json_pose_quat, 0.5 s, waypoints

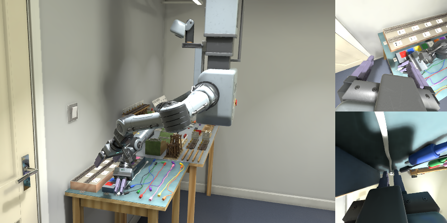R 438 259 18, -8 79 -61, -100 -10 0, 17. L 470 334 198, 56 -32 -77, -50 -87 0, 94. Base. Camera -160 1652 735, 24 -95 -20, -97 -25 3
{"right": {"position": [0.438, 0.259, 0.018], "rotation": [0.295, -0.665, 0.604, 0.326], "gripper": 0.017}, "left": {"position": [0.470, 0.334, 0.198], "rotation": [0.088, 0.909, -0.241, 0.329], "gripper": 0.094}, "base": [0.000, 0.000, 0.000]}

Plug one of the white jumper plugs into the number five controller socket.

{"right": {"position": [0.438, 0.259, 0.016], "rotation": [0.292, -0.666, 0.605, 0.325], "gripper": 0.000}}
